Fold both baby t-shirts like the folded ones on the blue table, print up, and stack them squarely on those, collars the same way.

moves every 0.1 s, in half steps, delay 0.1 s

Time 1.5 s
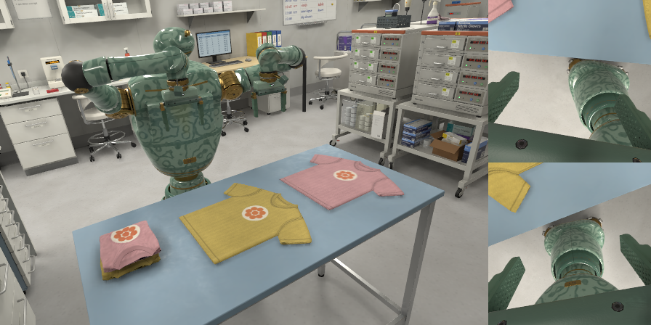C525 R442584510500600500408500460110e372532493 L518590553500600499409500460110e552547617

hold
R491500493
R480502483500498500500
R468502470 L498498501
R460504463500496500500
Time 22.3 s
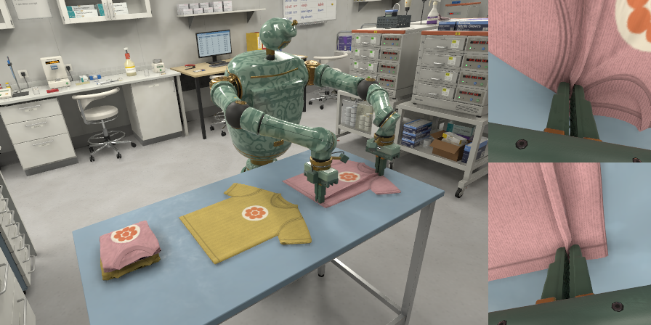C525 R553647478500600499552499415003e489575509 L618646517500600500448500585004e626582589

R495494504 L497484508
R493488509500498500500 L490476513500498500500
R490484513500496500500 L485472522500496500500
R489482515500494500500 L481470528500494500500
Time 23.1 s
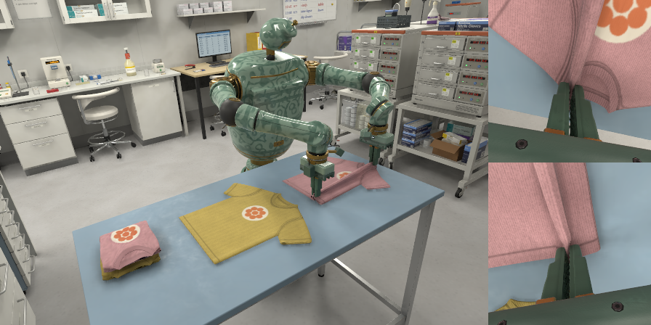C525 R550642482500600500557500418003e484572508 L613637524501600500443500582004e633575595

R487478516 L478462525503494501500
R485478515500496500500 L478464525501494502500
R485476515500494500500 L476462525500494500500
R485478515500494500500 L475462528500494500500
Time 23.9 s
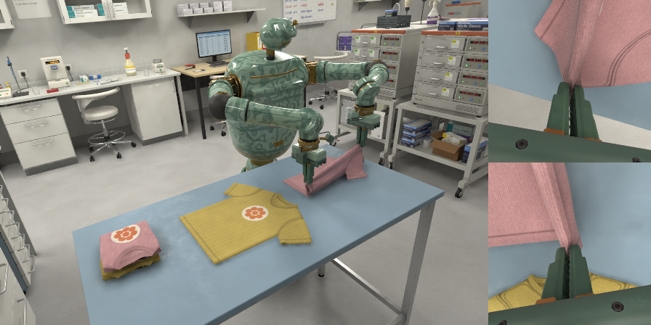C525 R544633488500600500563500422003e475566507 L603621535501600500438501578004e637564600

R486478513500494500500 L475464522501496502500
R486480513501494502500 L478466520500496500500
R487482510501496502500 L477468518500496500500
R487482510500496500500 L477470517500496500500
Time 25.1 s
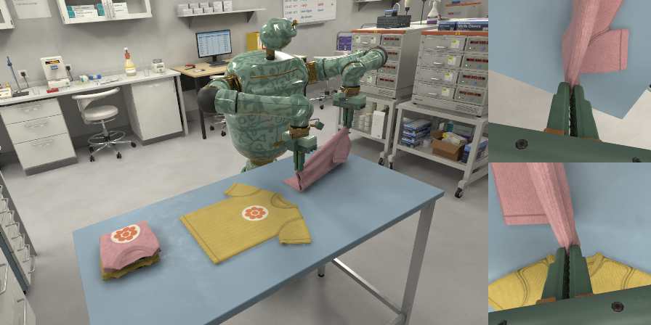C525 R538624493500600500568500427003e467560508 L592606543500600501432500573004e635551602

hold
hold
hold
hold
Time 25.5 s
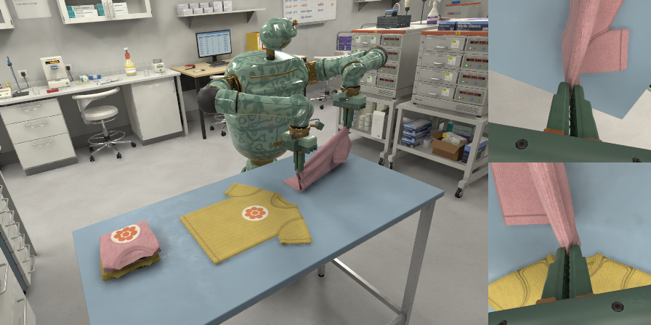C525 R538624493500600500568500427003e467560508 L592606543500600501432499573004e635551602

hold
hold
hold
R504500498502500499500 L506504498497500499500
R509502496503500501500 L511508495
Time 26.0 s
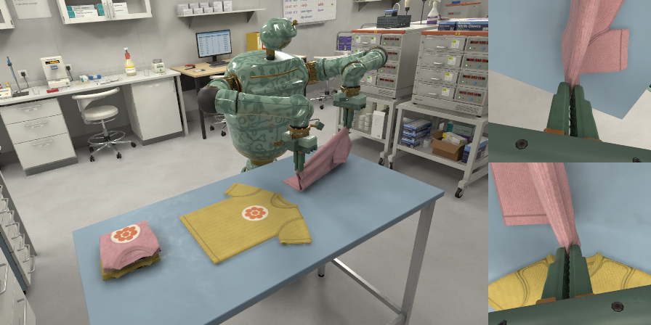C525 R538624493500600500568500427003e467560508 L592606543500600501432500573004e635551602

R511506495503502503500 L514514492498502501500
R509508496503502503500 L516516491
R508510494503502503500 L515518489500504500500
R508510494503502503500 L515518489
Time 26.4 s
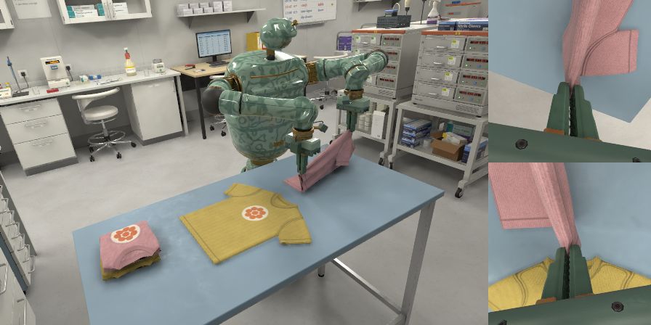C525 R540626492498600503567503426003e471561508 L595609541500600500432500574004e636554602

R510510493505504502500 L517520488500504500500
R510510493505504502500 L517522488
R510512493505504502500 L516522487498504501500
R510512493504504505500 L518522486497504499500
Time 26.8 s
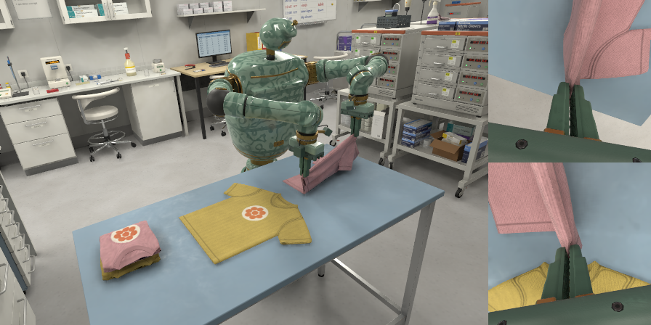C525 R542628490496600507565508425003e475563508 L599614538500600500434500576004e637558601

R509512492504502505500 L518524486499504498500
R511512491504502505500 L520524485500504500500
R511514491506504504500 L517524484500504500500
R511514491506504504500 L519524483
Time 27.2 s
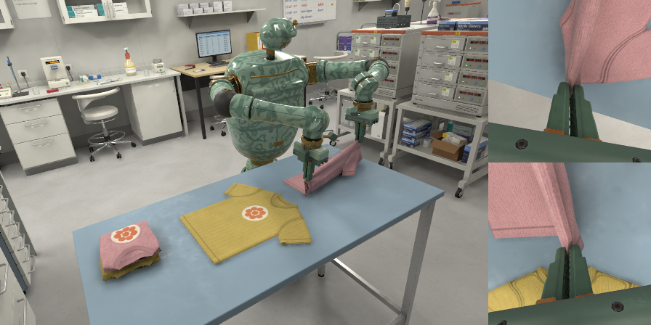C525 R544631488493599511563513423003e480564508 L603619535500600500437500578004e637562600

R509514492505504502500 L518526481500504500500
R509514490503504503500 L518526481
R511514489503504503500 L516526482499504498500
R511514489501504502500 L516524482497504499500
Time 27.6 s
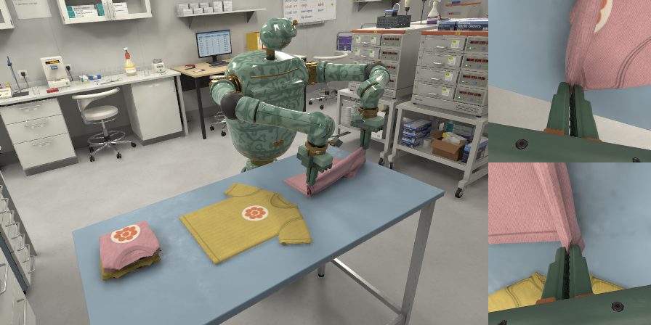C525 R546634486491599515560517422003e486567509 L607625531500600500439500579004e636567599

R511514489498504501500 L518524481498504501500
R509512490498504501500 L518524481500504500500
R509512490500504500500 L516526482500504500500
R509514490500504500500 L514526483499504498500
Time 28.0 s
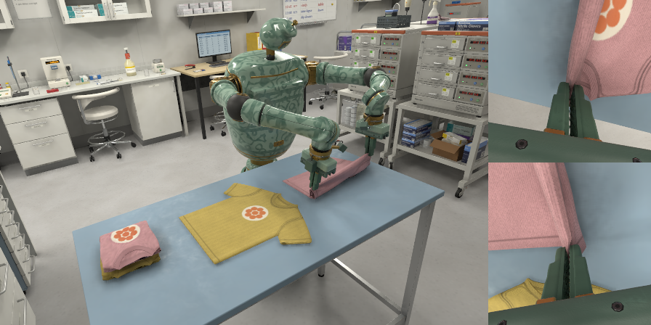C525 R549637484491598515558517420003e491569510 L611630527500600500441500581004e635571597

R509514490500504500500 L514524483499504498500
R509512490498504501500 L514522481500504500500
R509512490498504501500 L514522481498504501500
R507512491 L514522481
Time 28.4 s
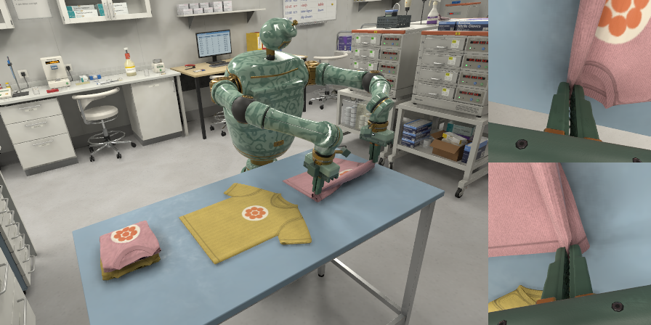C525 R551640481491598515556517419003e495571511 L614635523500600500444500583004e632575594

R507510491500504500500 L513520484499502498500
R505508491 L511518485499504498500
R506510493500504500500 L509518485
R506510493 L510518487500502500500
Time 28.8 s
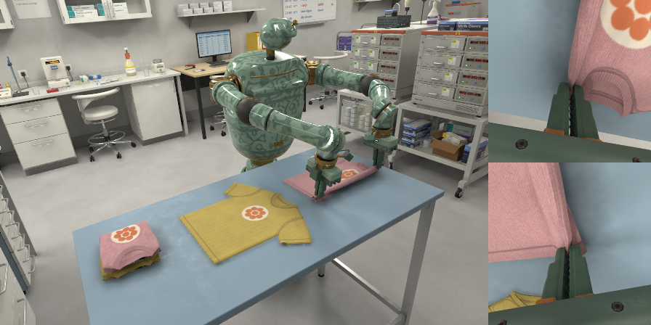C525 R552643479491598515554517417003e499573512 L616640519500600500446501584004e629578592

R506508493 L510516487500502500500
R504506494498502501500 L508512488
R503504497 L504508494500502500500
hold
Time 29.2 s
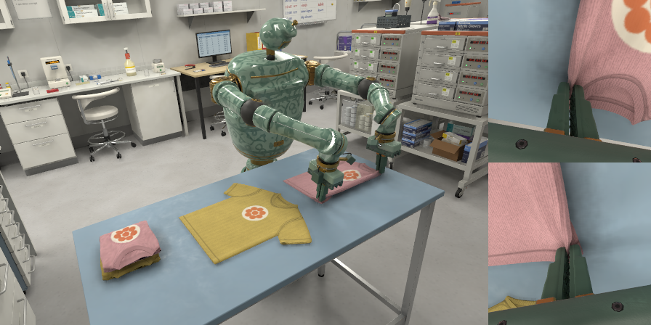C525 R553645478491599515552517416003e502575514 L618643517500600500447500585004e626581589

hold
R498498501
hold
hold
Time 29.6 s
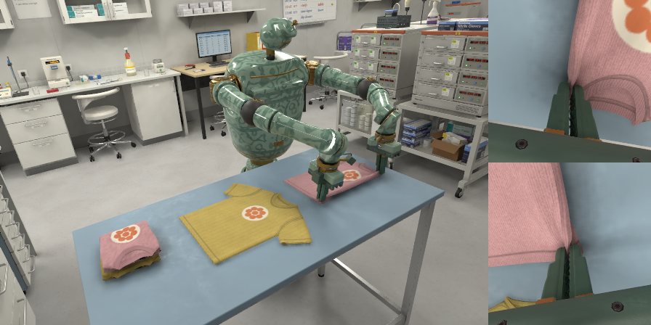C525 R553645478491599515552517416003e503576514 L618643517500600500447500585004e626581589

hold
R501498497497500499500 L501498497
R504498494495500498500 L502498495
R505498491493500494500 L504498494
R507498491491500493500 L506498493
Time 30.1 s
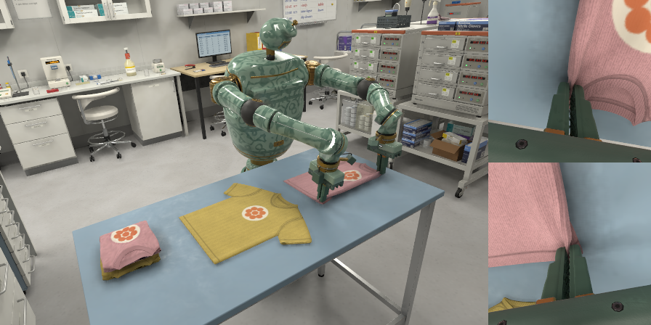C525 R554645477492599512552515416003e502575514 L619643516500600500447500585004e625581588

R506496489491502493500 L505498491
R506496489491502495500 L503500492
R504498489491500495500 L504500494
R503498492492500497500 L504498494
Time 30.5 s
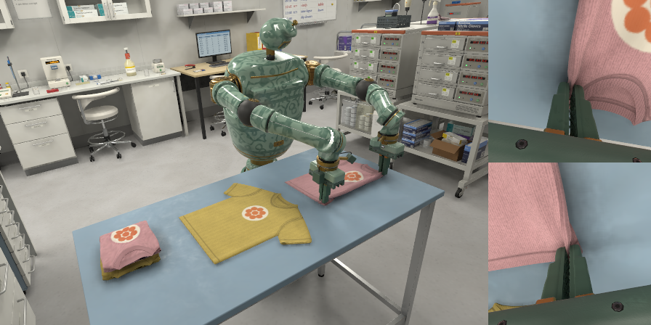C525 R555644474496600506552507415003e500575513 L620643514500600500447500585004e624581587

hold
hold
R500500500499500498500
hold
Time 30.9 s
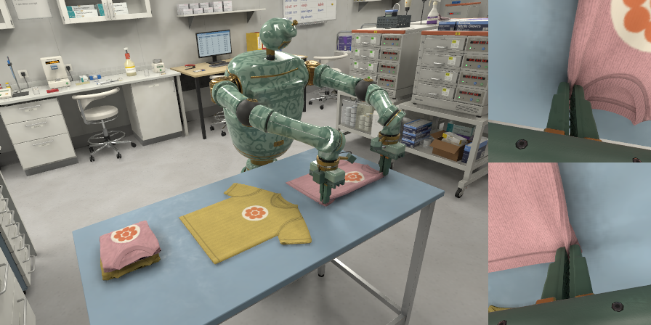C525 R556644473498600504552504415003e499575512 L620643514500600500447500585004e623581586

hold
hold
R501498497500500500511 L501498497499502498510
R502496495500500500523 L504498494499502498522
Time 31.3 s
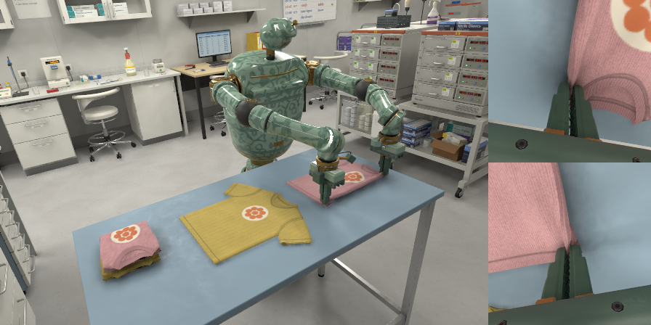C525 R556645473498600503552504415006e498575512 L620643513500600500447500585004e623581586

R506494493 L505494491500500500500
R506492493 L505492491
R504492494 L502492495
R501492497 L500492500
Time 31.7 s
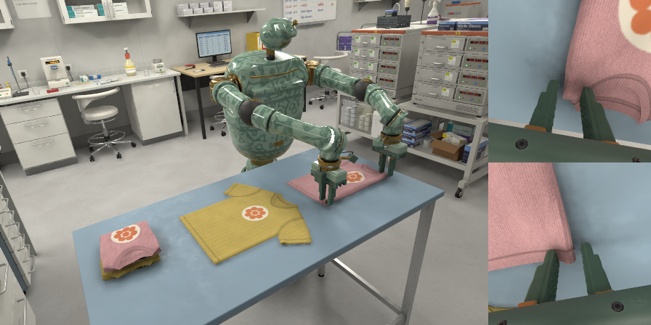C525 R557644472498600504552504415026e501575513 L621642512500600500448500585026e620581585

R500488500 L500488500
R500484500500500500503 L502484499500500500504
R499478498 L501478497
R500476500500500500503 L500476500
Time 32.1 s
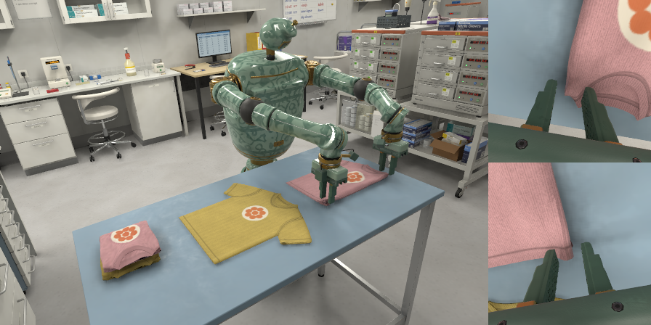C525 R557641471498600504552504415029e501574513 L621640511500600500448500585030e620580584

R496472506 L496474506
R490470517 L492474517
R481468532498500501500 L481472532
R471468549497500499503 L470472548500500500504e550478541
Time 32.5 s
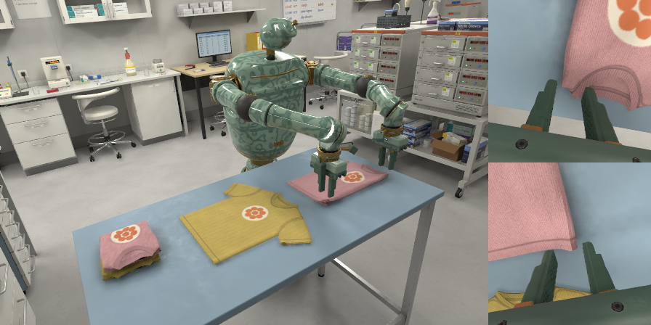C525 R556636473498600503552504415031e499570512 L620635513500600500448500585030e622577585

R462470560 L463476561e553476547
R460476565 L461482567
R463486561500500500500 L463488561
R467494555 L467496555
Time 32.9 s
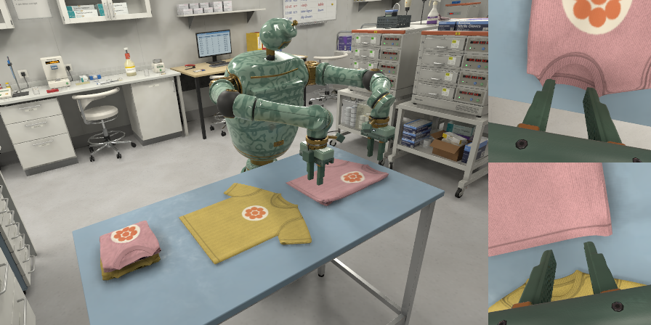C525 R549630485499600502552502415034e483565508 L613630525501600499448501585034e633573594

R469502550500500500500 L469502550
R472504547499500498503 L472504547501500502503
R473506544 L473506544
R477508543500500500500 L474508541
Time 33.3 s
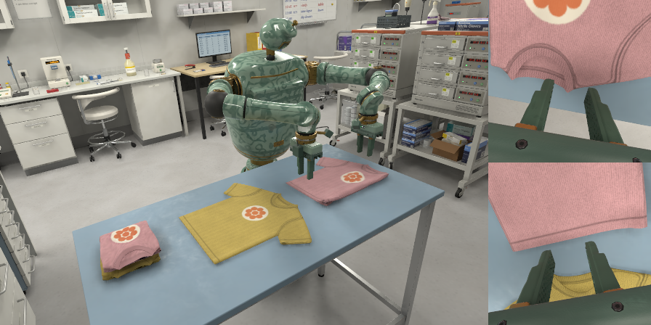C525 R543631495500600500552500415037e473564507 L607631535500600499448501585037e638572601

R477512538 L477510538
R479512533 L482510534
R487508521500500500500 L487508521
R495502509
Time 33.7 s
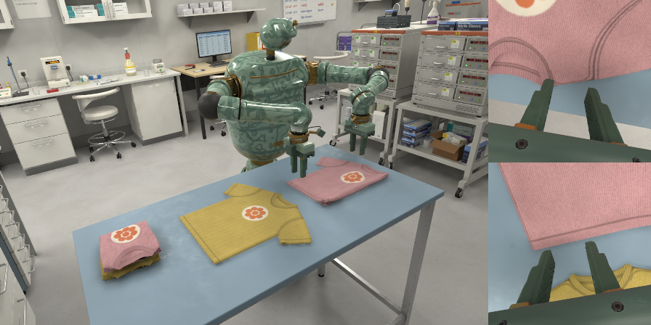C525 R538633502500600500552500415037e467565507 L603633542500600499448501585037e641572605

hold
L500498500
R500500500
R501508502 L500506500
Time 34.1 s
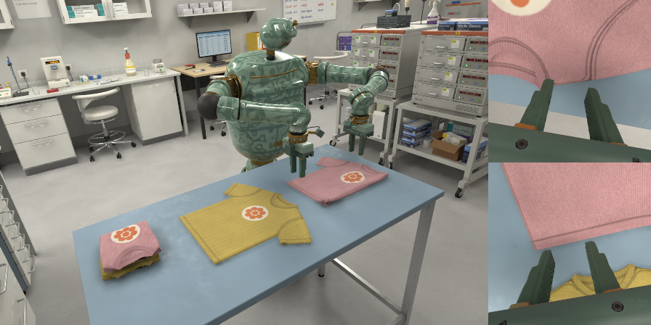C525 R538633503500600500552500415037e467565508 L603634542500600500448500585037e641573605

R501520502 L500516500
R500528500 L502526499
R500534500 L502528499
R499536503 L501530497
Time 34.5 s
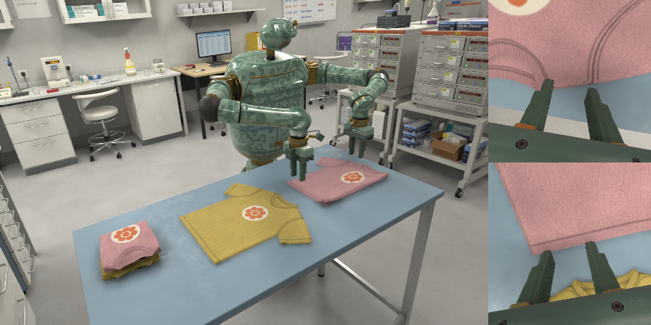C525 R538638503500600500552500415037e467567507 L603637542500600500448500585037e641575605

R501536502 L501530497
R500530500 L500528500
R500524500 L500520500
R499514503 L500512500
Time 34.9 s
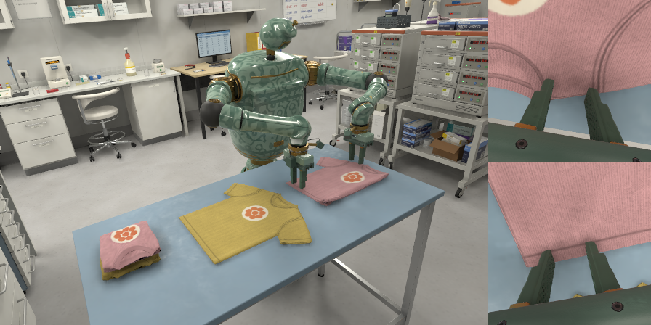C525 R538644503500600500552500415037e468572507 L603643542500600500448500585037e640579604

hold
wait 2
R498500501
R498502501 L498502501
R500504500 L498504501
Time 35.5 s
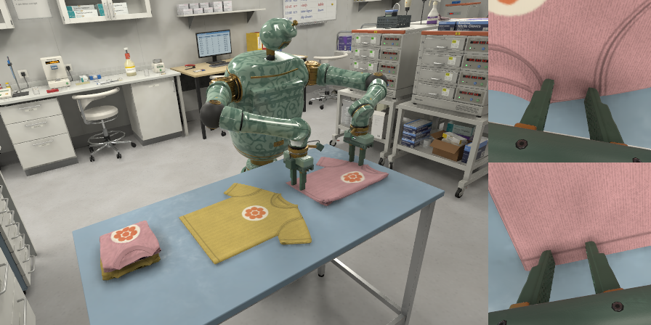C525 R538646503500600500552500415037e468573507 L603645541500600500448500585037e640580604

R500506500 L498506501
R500506500 L501506502
R498506501 L501506502
L500506500
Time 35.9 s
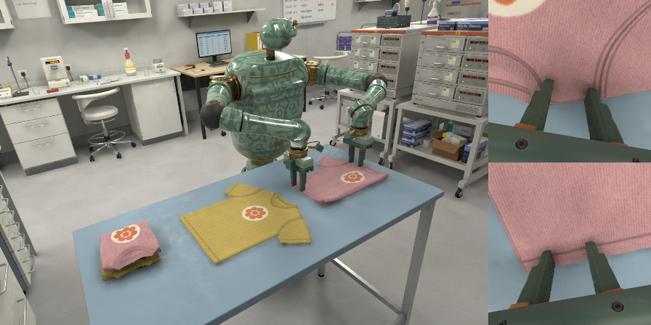C525 R538647503500600500552500415037e468573507 L603646541500600500448500585037e640580604

L500506500
hold
L501506502502500499500
R500506500500500500495 L500506500502500499495
R501504497 L502506499
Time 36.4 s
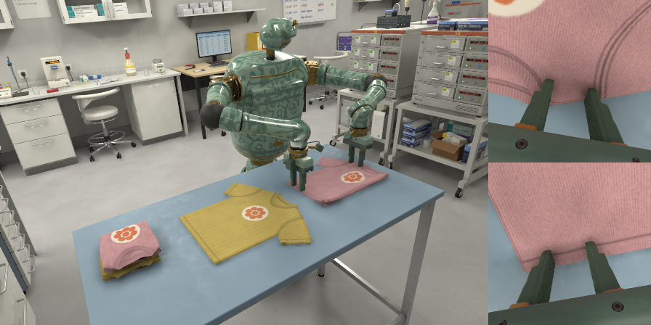C525 R538647503500600500552500415036e468573507 L603646541500600500448501585035e640581604

R501504497500500500495 L503506497500500500494
R503506497
R502506495500500500494 L503504497502500499495
R502504495 L503504497
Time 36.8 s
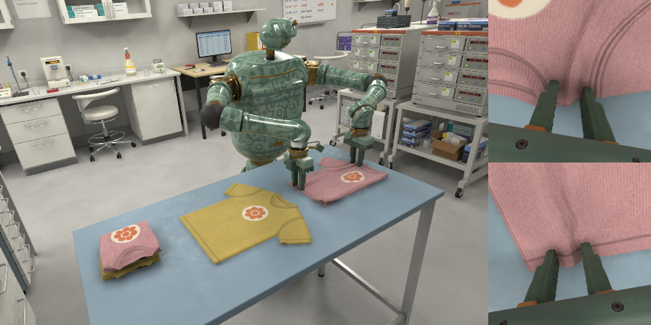C525 R539647502500600500552500415021e469573507 L604646541500600499448501585021e639581604

R502504495500500500495 L505506496500500500495
R502506495 L505506496
R503506497500500500494 L503506497500500500494
R505504496 L503504497
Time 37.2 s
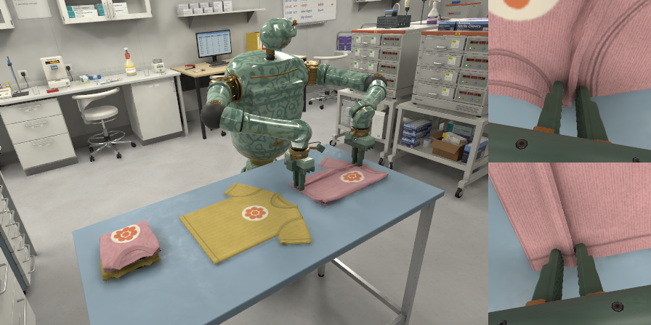C525 R539647501500600500552500415010e469573507 L604646540500600499448501585010e639581604

R502506495500500500497 L503506497502500499497
R502506495 L505506496
R502504495 L503504497500500500495
R504506494 L505506496
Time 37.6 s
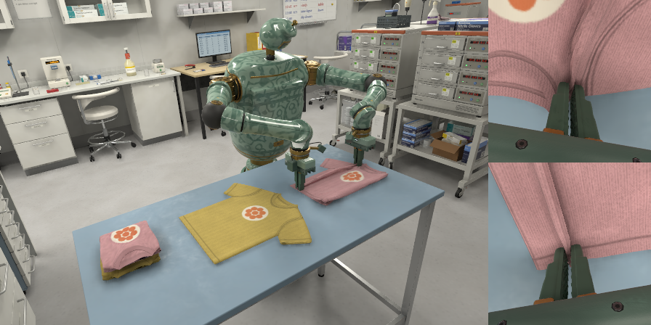C525 R540647501500600500552500415006e470574507 L605646539501600500448500585003e639581603

L503506497
hold
R499504498
hold
hold
R500506500
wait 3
R500502500 L502498499
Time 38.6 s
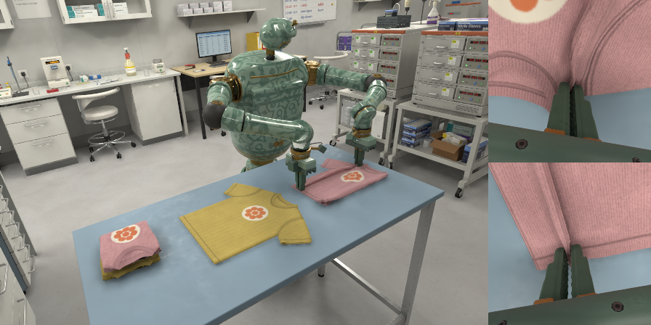C525 R540647500500600500552500415006e470574507 L605646539500600499448501585003e639581603

R501496497 L503490497503500501500
R502492495 L505482491
R504488494500502500495 L505476487500502500500
R505484491500504500500 L509472481500504500500
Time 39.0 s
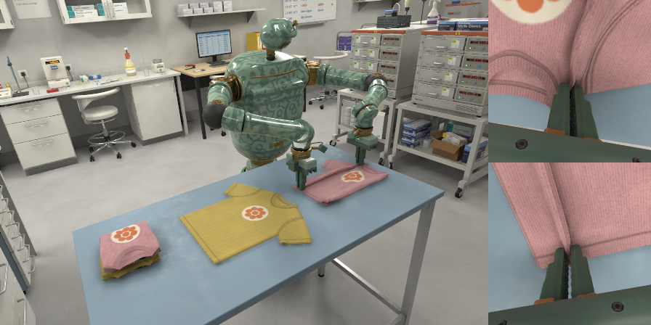C525 R540646499500600500552500415005e470573507 L606644537500600501448499585003e638580602

R507482486500506500500 L515472474500506500500
R510482483500506500500 L517470469500506500500
R510482483500506500500 L517468469500506500500
R508480483 L513464470500506500500
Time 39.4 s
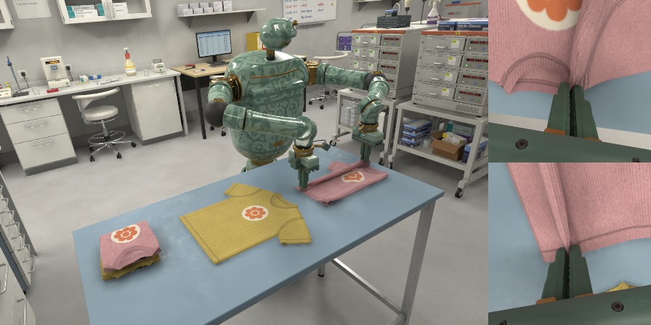C525 R542643496500600500549500413003e472572507 L609638532500600501451499587003e637577599

R506478484500506500500 L513464470499506498500
R506478484500506500500 L511464469499504498500
R506478484500506500500 L511462469500504500500
R506478484500504500500 L511462469500506500500
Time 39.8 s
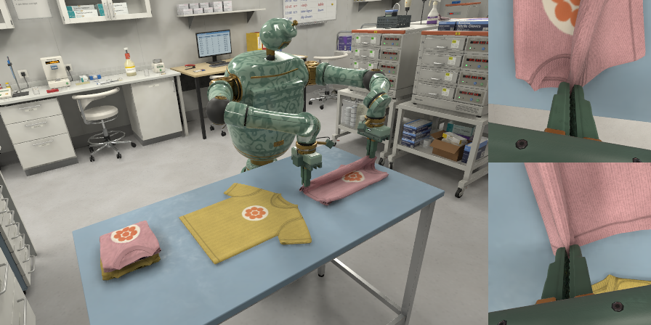C525 R544638493500600500545500411003e474570507 L611630525500600501455499589003e633573595

R506478482500506500500 L511462469498506501500
R506478482 L509462470499504498500
R506478482500504500500 L507462471499504498500
R504478483500504500500 L505462472500504500500
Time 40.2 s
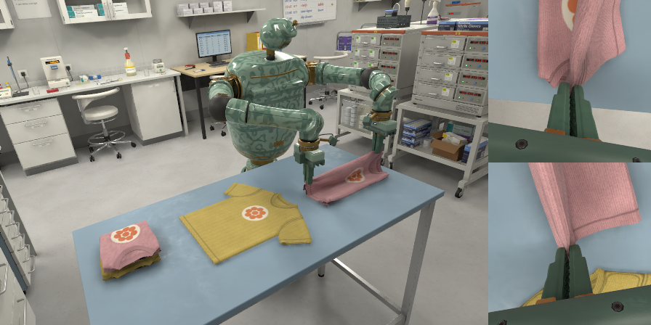C525 R545634489500600500543500410003e476567507 L613622519500600501458499591003e629570591

R502478484 L504464474500504500500
R502480484500502500500 L503464477
R502480484 L501464478
R502480484 L498468481
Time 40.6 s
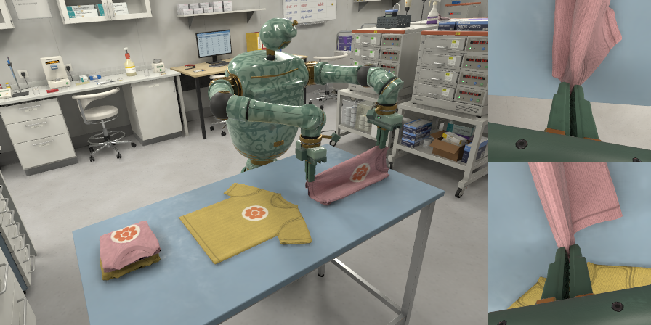C525 R546630485500600501541501409003e477565508 L614615513500600501460499592003e623566586

R502482484 L498472486
R501484487 L499472487
R500486489 L498474490
R500488489498498501500 L497478493500498500500
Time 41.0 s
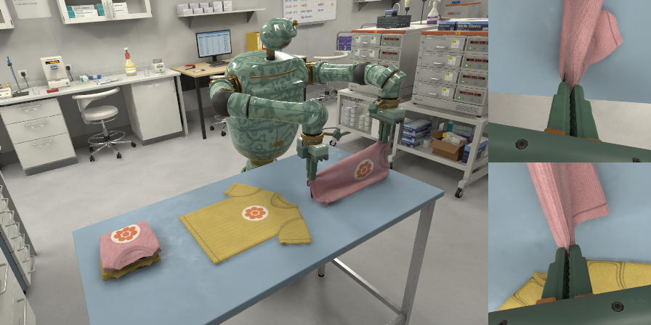C525 R546626482500600501541500409003e479564508 L614609510500600501460499592003e618563583

R499490492 L495482493
R498492496 L498488496
hold
hold
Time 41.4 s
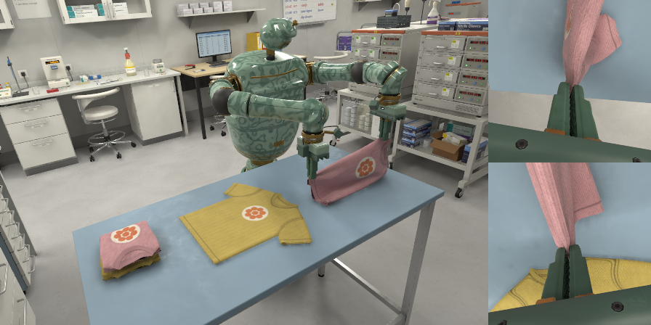C525 R546625480500600500542500409003e479562508 L614606509500600501459499591003e615561581

hold
hold
hold
hold
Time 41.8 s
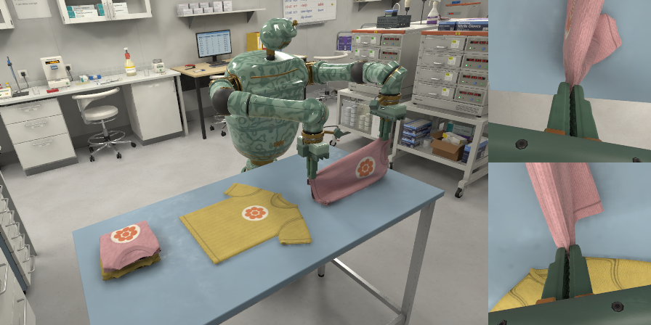C525 R546625480500600500541500409003e479562508 L614606509500600501459499591003e615561581

hold
hold
L498498501
hold
hold
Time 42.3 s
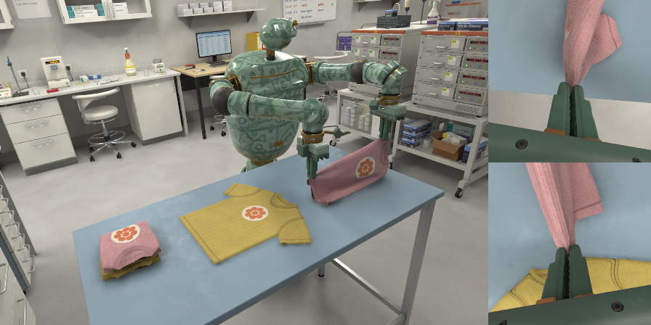C525 R546625480500600500541500409003e479562508 L613606509500600501459499591003e615561581

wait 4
R500500500497500497500 L501500502494500496500
R500500500491500493500 L501500502488500492500
R499500503483500490500 L499500503483500492500
R499498503479500487500 L497500503481500491500
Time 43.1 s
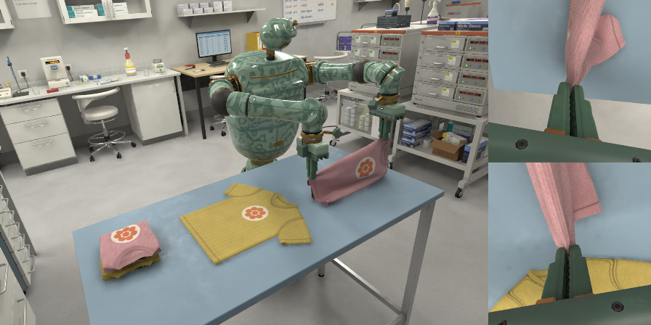C525 R546625480502600497542496409003e478563508 L614606509503600497459504591003e618561583

R499500503478500485500 L497500503477500488500
R498500501477500486500 L499502503476500484500
R498500501474500485500 L499502503474500485500
R499500503473500483500 L499502503474500485500e533500532
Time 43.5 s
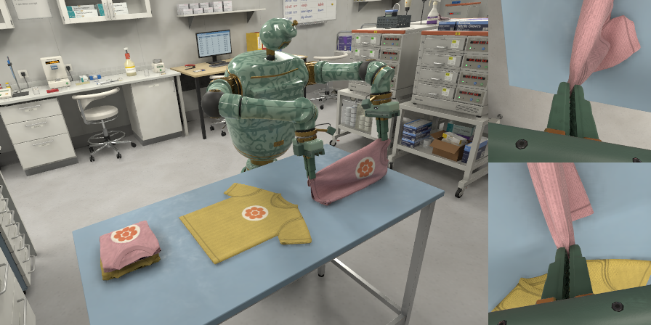C525 R546625480510598484541481411003e470564507 L613607509510598484460519589003e627562589

R499500503475500482500 L499500503474500485500
R499500503476500484500 L499500503474500485500
R498500501477500486500 L498500501477500486500
R499500503479500487500 L498502501479500487500
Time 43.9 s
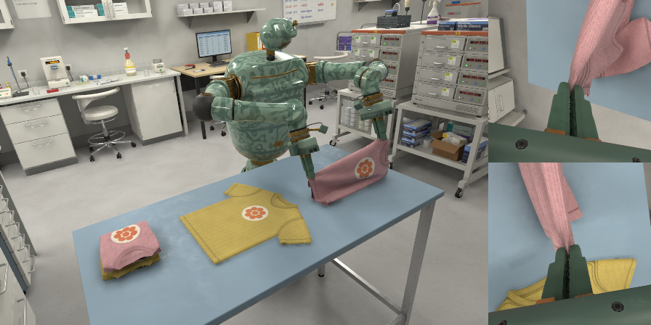C525 R546625480522591464537458417003e462566508 L613607509522590464463542583003e633563595

R498500501482500488500 L501502502482500488500
R498500501485500491500 L499500503485500491500
R499500503491500495500 L501498502491500495500
hold
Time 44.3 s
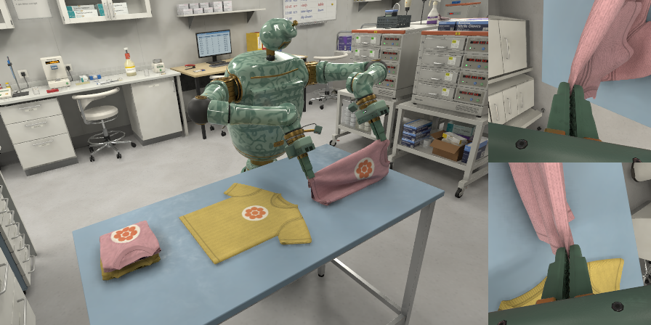C525 R546626481530583453533445423003e458569508 L613608509529583452467556576003e635564598

R500500500
L498500501
hold
hold
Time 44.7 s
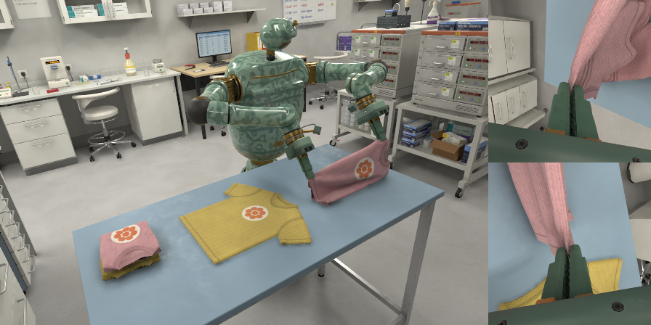C525 R546626481530582452532444424003e458569508 L613608509530582451468557576003e636564598

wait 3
R500500504e504492500 L501502506
R501500508497502499500 L503506512
R502502510 L502510514
R499504509498500501500 L502512514
